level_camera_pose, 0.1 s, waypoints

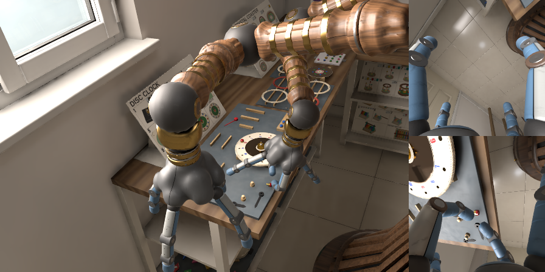R 130 823 850, -28 95 13, 1 13 -99, 21, tips 0 -21 163, 146 0 158, 0 20 163, -146 0 157. L -80 577 487, 0 100 0, 48 0 88, 195, tips 0 110 179, 110 0 179, 0 -110 179, -110 0 179. Camera 867, -7 59 80, 99 11 0
R532706463472595513501513401021t500500500i500500500m500500500r500500500 L480644372500600500548500588195t500500500i500500500m500500500r500500500

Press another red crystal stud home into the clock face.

R535707461445579526468509406022m500500501
